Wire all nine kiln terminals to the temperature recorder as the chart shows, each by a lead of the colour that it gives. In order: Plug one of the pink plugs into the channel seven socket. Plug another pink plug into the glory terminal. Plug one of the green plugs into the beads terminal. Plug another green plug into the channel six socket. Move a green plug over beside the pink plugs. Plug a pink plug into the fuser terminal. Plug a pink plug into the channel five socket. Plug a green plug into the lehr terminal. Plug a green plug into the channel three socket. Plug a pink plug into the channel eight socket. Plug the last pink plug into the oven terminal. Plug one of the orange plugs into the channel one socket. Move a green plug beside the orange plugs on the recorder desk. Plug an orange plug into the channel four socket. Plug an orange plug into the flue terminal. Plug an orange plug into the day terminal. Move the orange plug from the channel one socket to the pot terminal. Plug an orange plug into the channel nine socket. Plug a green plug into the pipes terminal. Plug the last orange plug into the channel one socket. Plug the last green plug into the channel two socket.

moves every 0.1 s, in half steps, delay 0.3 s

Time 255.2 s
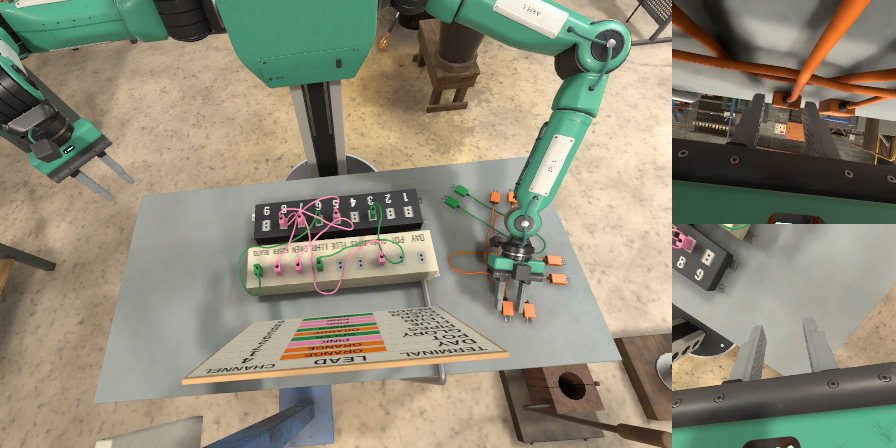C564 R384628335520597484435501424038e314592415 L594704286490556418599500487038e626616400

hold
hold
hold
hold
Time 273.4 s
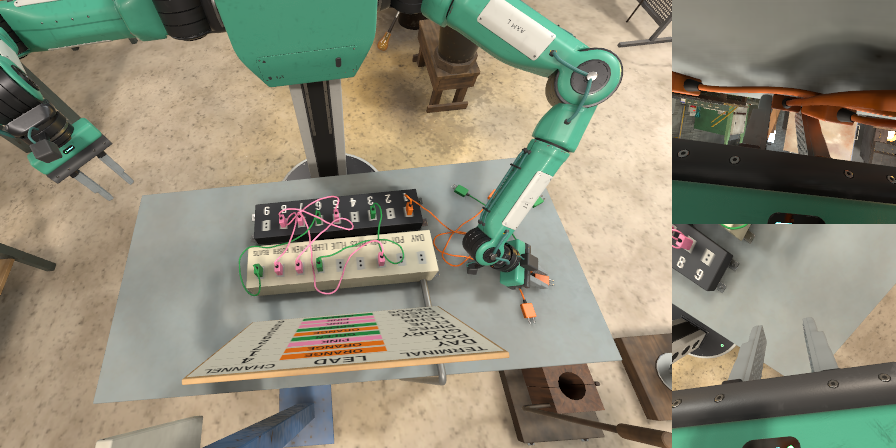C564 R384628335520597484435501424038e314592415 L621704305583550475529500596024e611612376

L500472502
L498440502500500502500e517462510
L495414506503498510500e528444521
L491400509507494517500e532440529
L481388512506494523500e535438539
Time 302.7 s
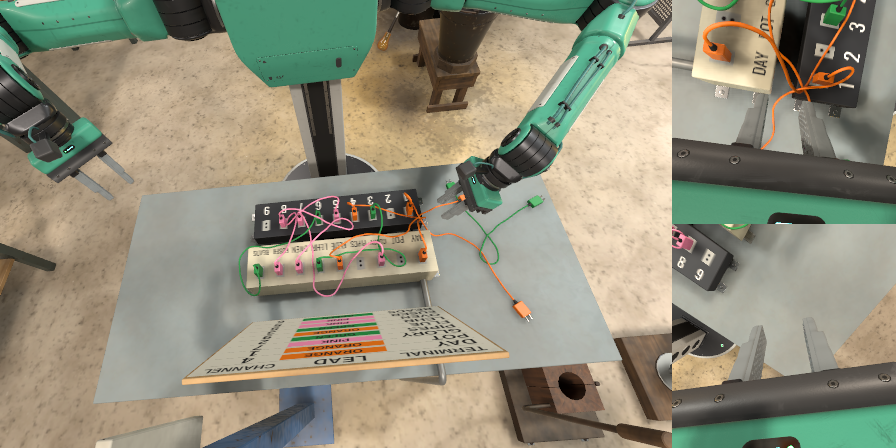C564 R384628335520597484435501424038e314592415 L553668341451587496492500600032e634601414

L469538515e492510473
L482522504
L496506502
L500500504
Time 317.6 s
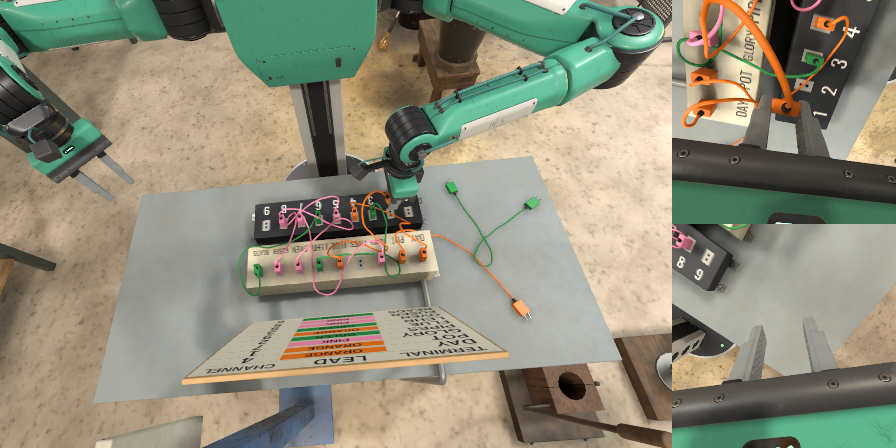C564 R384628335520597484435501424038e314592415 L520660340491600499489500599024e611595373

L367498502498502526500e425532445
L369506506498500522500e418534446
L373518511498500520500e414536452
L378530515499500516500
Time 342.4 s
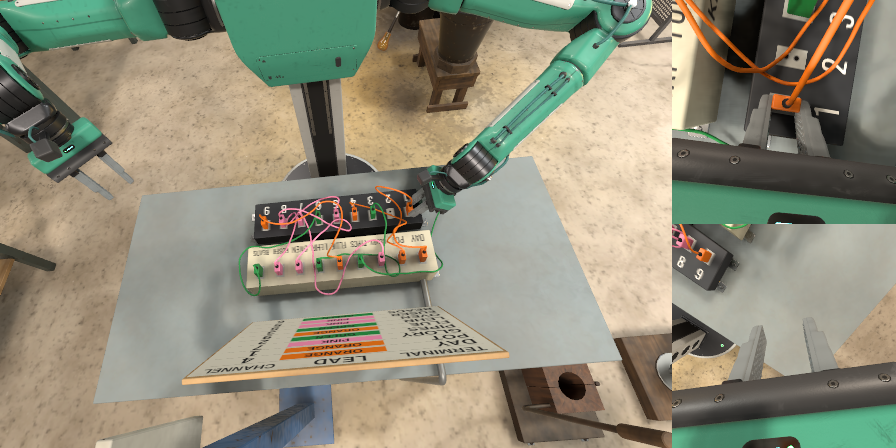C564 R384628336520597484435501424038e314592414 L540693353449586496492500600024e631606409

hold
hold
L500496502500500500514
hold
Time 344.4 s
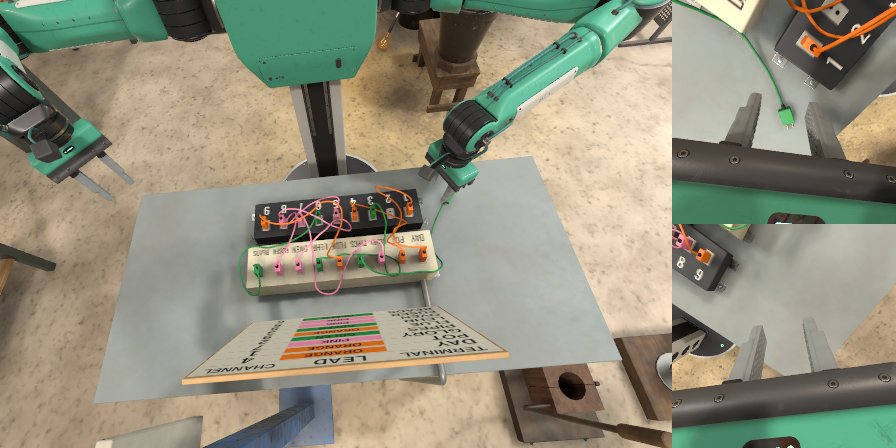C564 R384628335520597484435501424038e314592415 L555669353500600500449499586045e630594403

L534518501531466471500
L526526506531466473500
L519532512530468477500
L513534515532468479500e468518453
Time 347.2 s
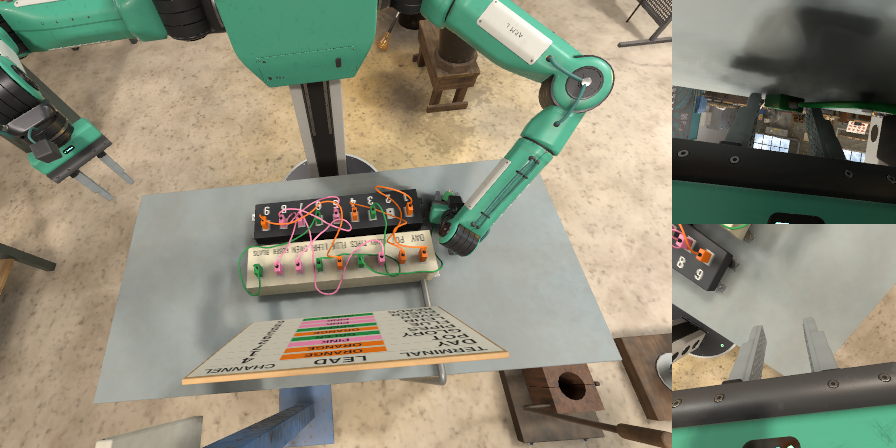C564 R384628335520597484435501424038e314592415 L571704371514550585401501516045e611617377

L502500502500500500468
hold
hold
hold
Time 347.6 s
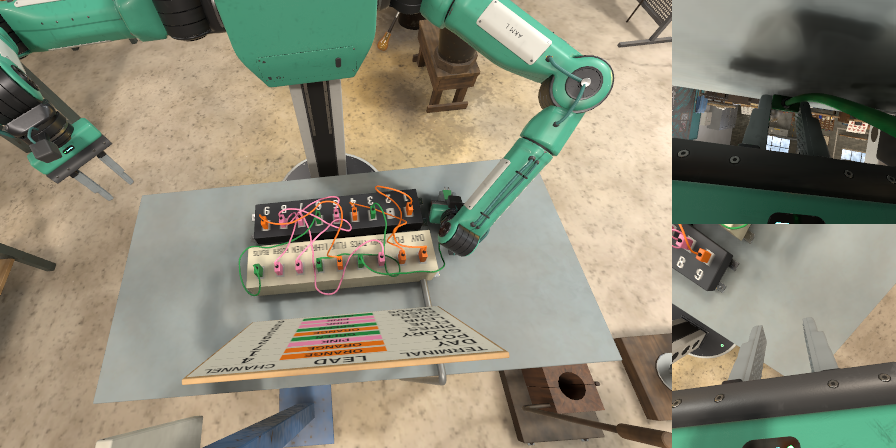C564 R384628335520597484435501424038e314592415 L570704371514550585401501516024e611617377

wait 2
L500472502498502502500
L500442500494504501500e517464508
L500424498482514504500e529440517
L500418496469526507500
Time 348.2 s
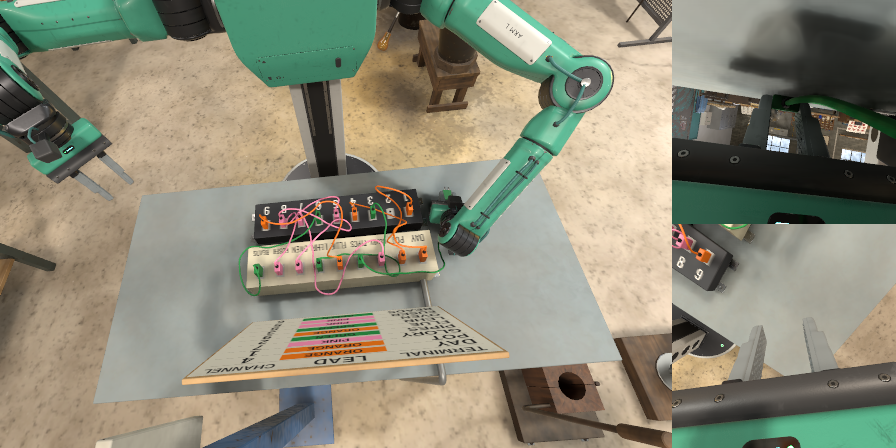C564 R384628335520597484435501424038e314592415 L571704371514550585401500516024e611617377

L499422494465532509500
L493430491465534513500
L489436487464534517500
L485442487464534519500
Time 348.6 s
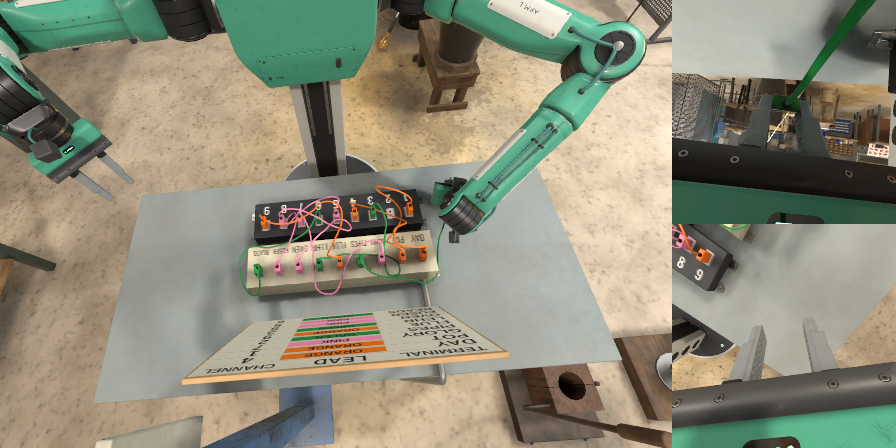C564 R384628335520597484435501424038e314592415 L570687370523565572405500530024e617605382

L477446484466534521500
L469450483468534523500
L461456482468534525500
L456462480470534525500e510482521
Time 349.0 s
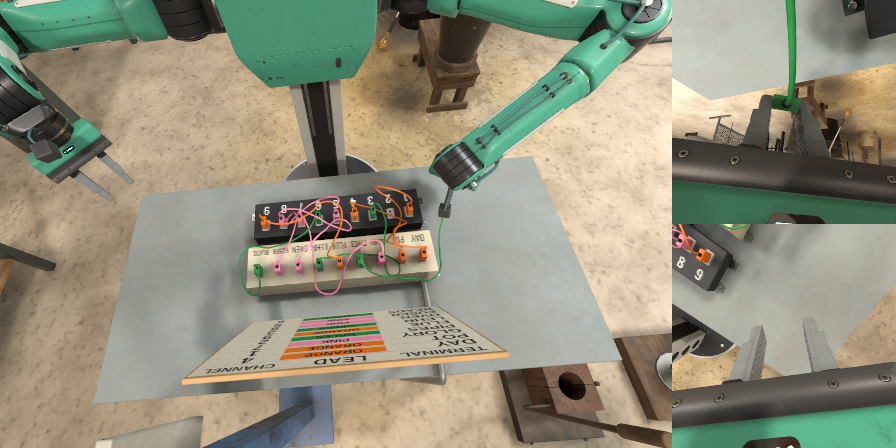C564 R384628335520597484435501424038e314592415 L567673366528585544416500555024e624596390

L450468479473534530500e508482519
L444472479475534532500e508492519
L440476478475534534500
L438480478477534536500
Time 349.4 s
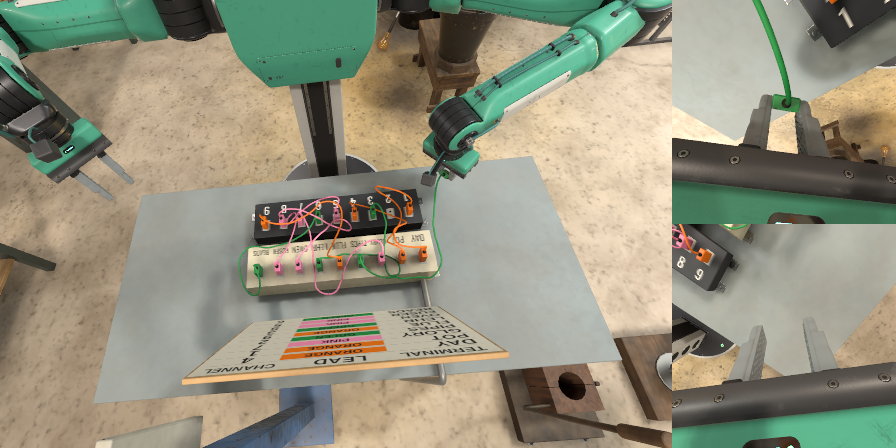C564 R384628335520597484435501424038e314592415 L558664362518597515434501575024e627591396

L434488478481532536500
L430498480485532537500
L433520482486534539500
L443542485486534539500
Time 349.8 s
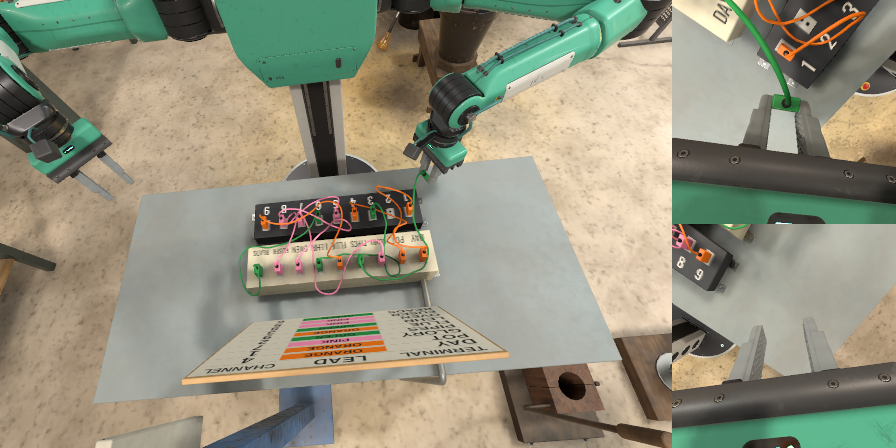C564 R384628335520597484435501424038e314592415 L544659356494600495455501589024e629591401

L459562490490532539500e507536515
L476574498495528536500e505534514
L488572501496518524500
L496562502497508512500
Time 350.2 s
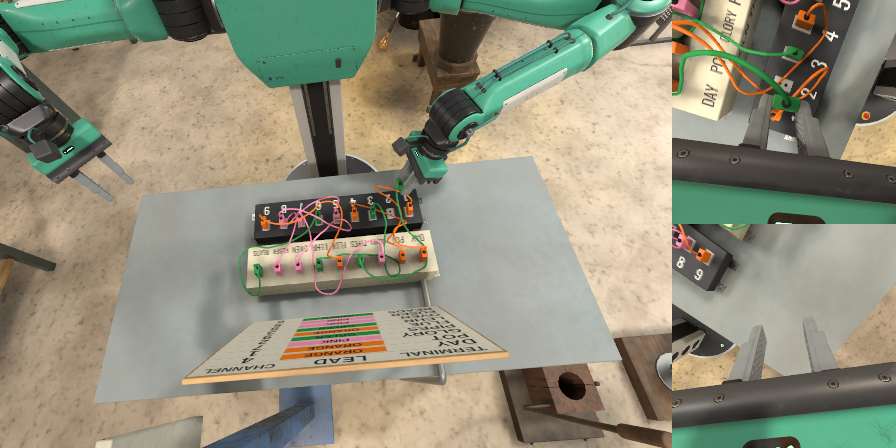C564 R384628335520597484435501424038e314592415 L530665352464593491480501598024e629596401

L500538502500504504500
hold
hold
hold
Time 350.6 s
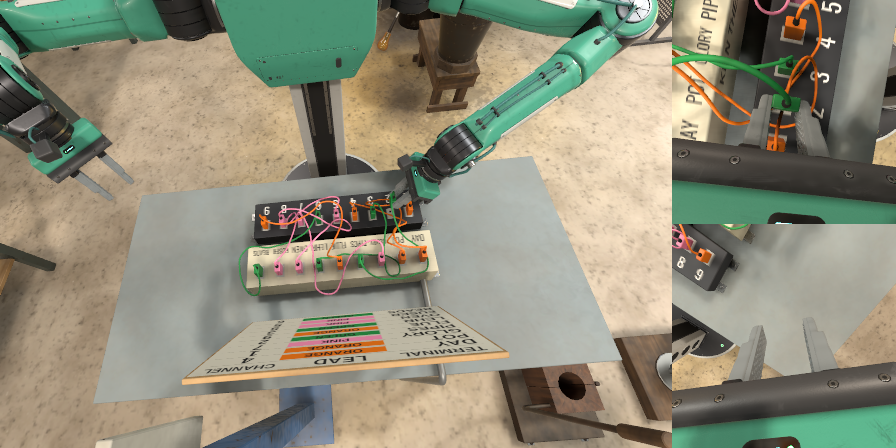C564 R384628335520597484435501424038e314592415 L527680352449586494492502600024e629603403

L502478502
L502458502502498500500
L500454498
L501462490
L502476476
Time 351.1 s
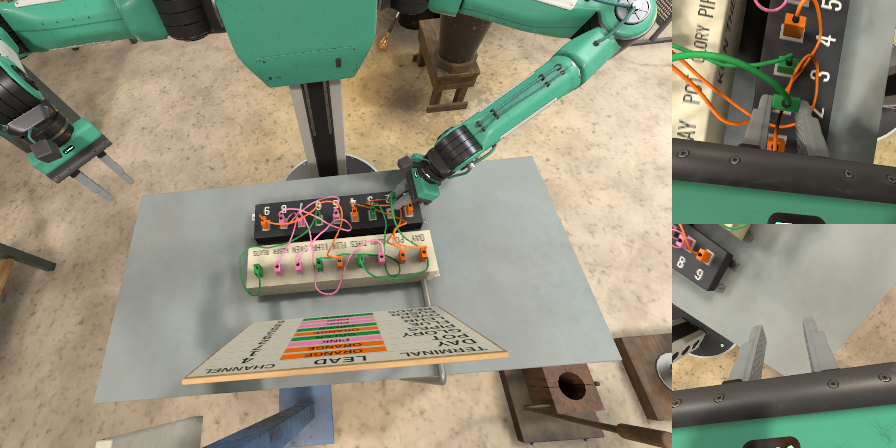C564 R384628335520597484435501424038e314592415 L527678352449586495492501600024e630603403

L503494464
L503520470
L502540480
L501554492e493516485
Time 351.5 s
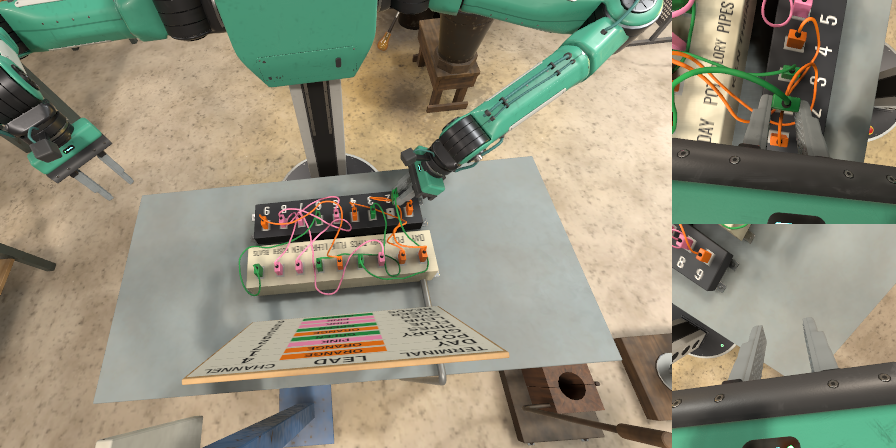C564 R384628335520597484435501424038e314592415 L528670349449586495491500600024e630601403

L502558504e491518487
L501544516e498512498
L499526530
L498512542
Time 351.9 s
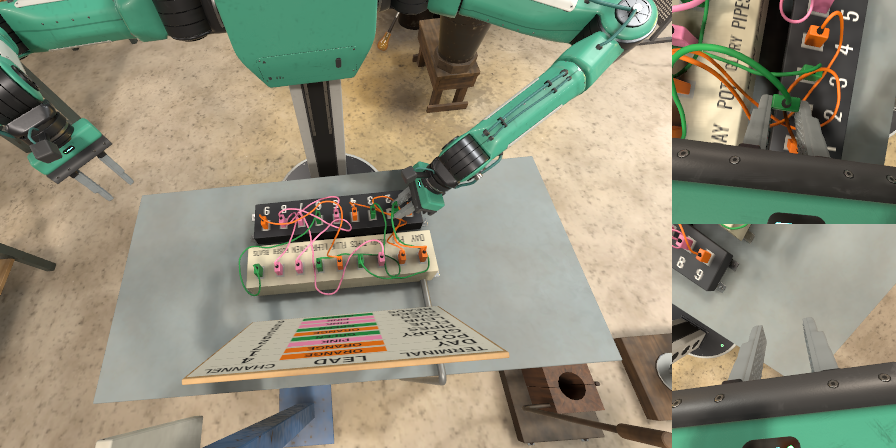C564 R384628335520597484435501424038e314592415 L528678344449586496491500600024e627604399

L498506546
L499506532
L499512516
L500510502
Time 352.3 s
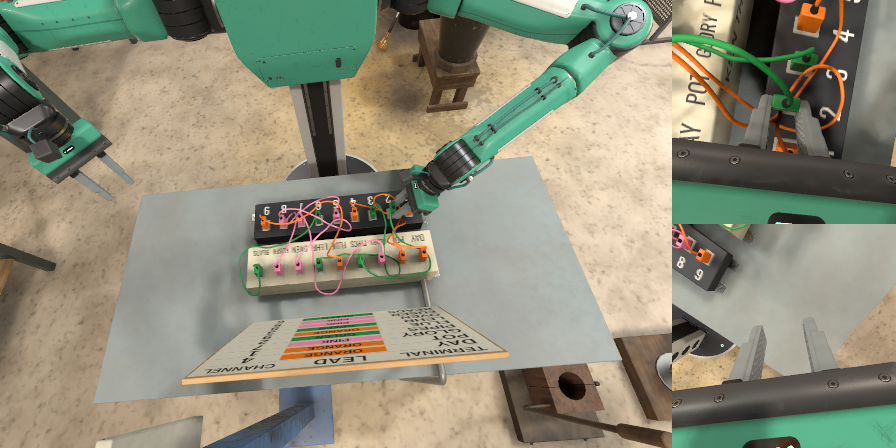C564 R384628335520597484435501424038e314592415 L527686350449586495491500600024e628606401

L499504494
L493500483
L488500475
L487498469
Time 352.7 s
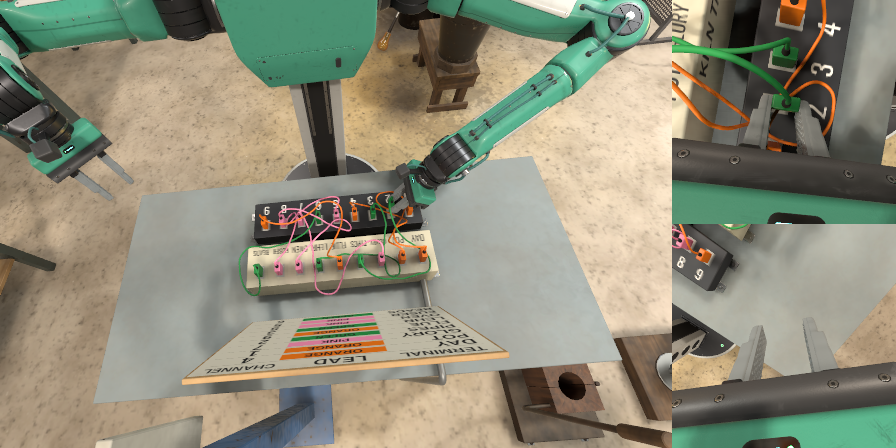C564 R384628335520597484435501424038e314592415 L527688353449586495491500600024e629607402

L487498471
L499496494
L512494521
L517496532
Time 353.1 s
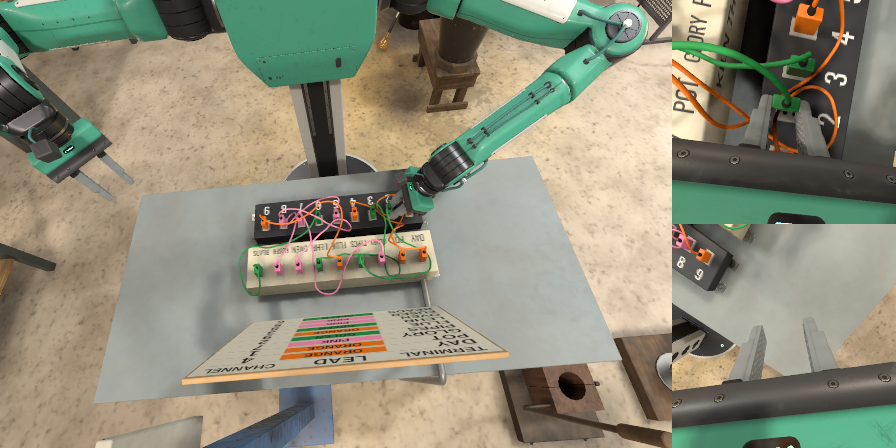C564 R384628335520597484435501424038e314592415 L525688348449586495491500600024e626608397

L516498528
L509498517
L503498508
hold
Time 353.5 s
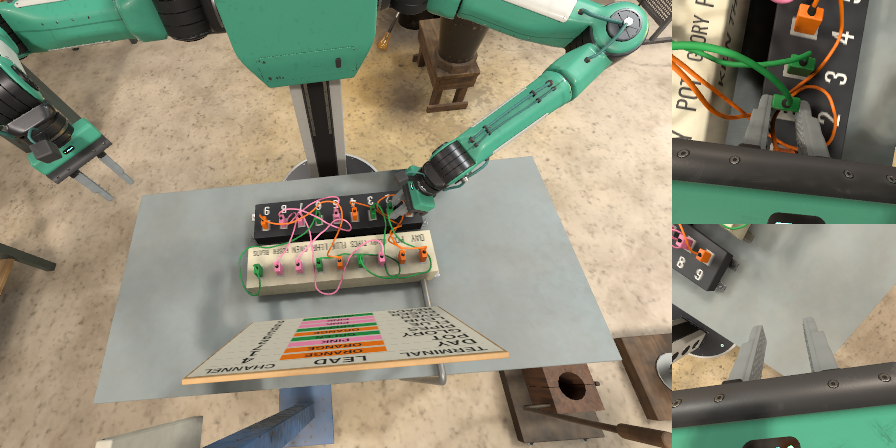C564 R384628335520597484435501424038e314592415 L526687350449586495491501600024e627608400

hold
hold
L502476502
L502450500500502502500e506474505
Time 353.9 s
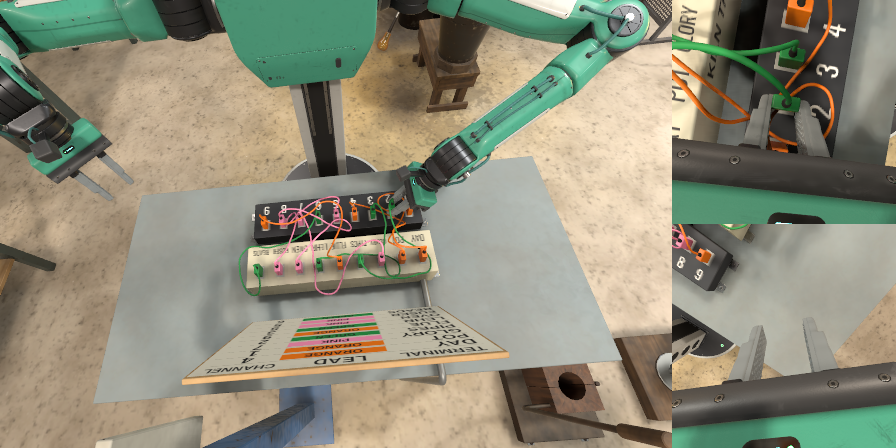C564 R384628335520597484435501424038e314592415 L527687352449586495491500600024e628607402

L500426504
L499412506
L499414506
L500426502
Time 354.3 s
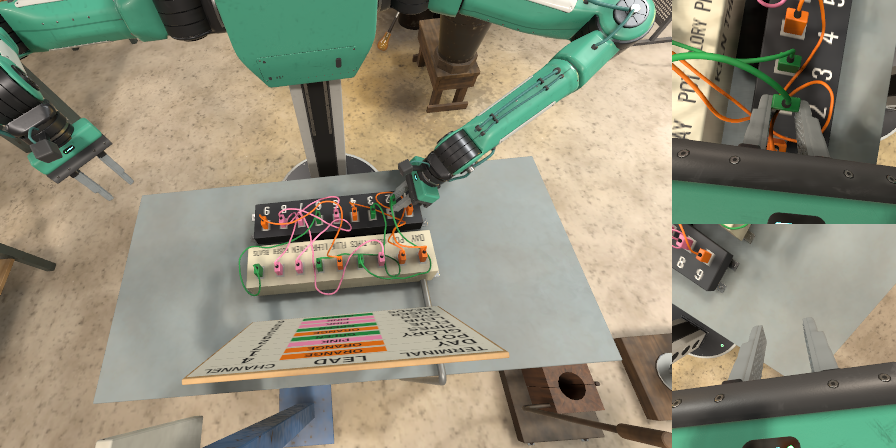C564 R384628335520597484435501424038e314592415 L527680352448586495492500600024e629605403

L500458502
L500486502
hold
hold
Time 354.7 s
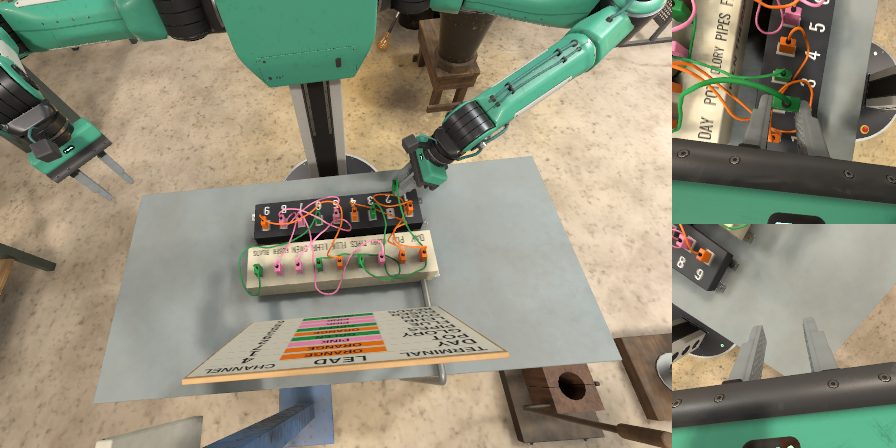C564 R384628335520597484435501424038e314592415 L527663352448586495492501600024e631599406

L502500478498500498500
L504504454
L505518450
L504536460e487510471
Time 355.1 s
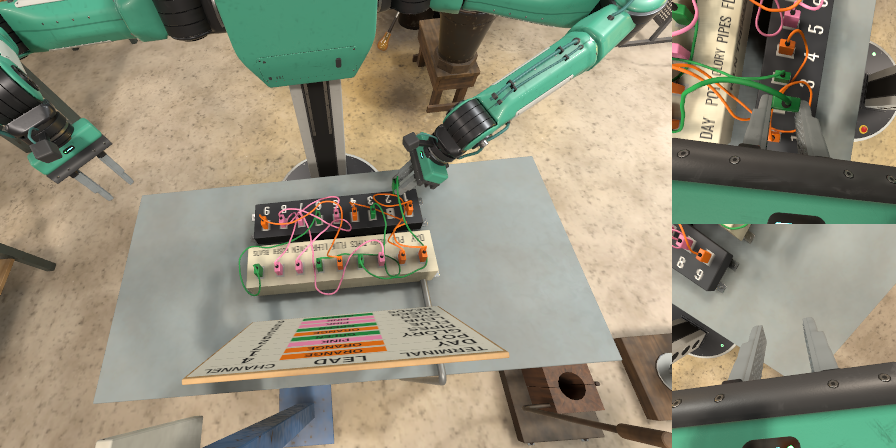C564 R384628335520597484435501424038e314592415 L527662352448585496492500600024e631598406

L502556476e490514477
L503572492e489526483
L502572500e493528489
L501560508e495522493
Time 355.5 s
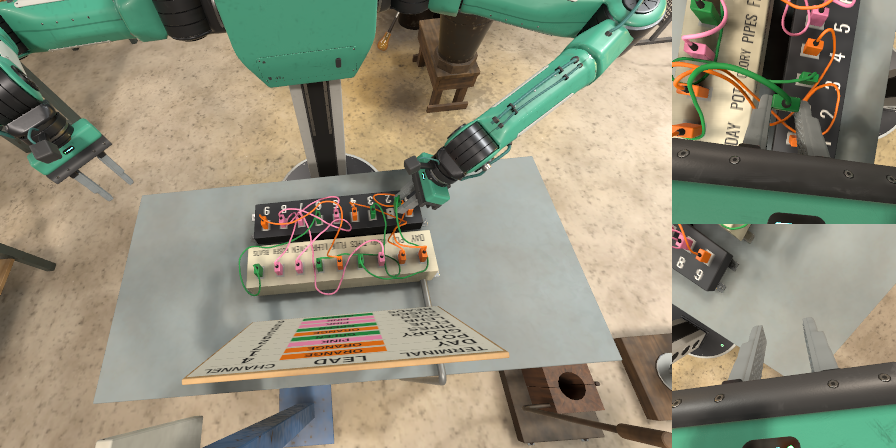C564 R384628335520597484435501424038e314592415 L528669341449586496492501600024e628600400

L504540526
L506522543
L509510551
L510506547
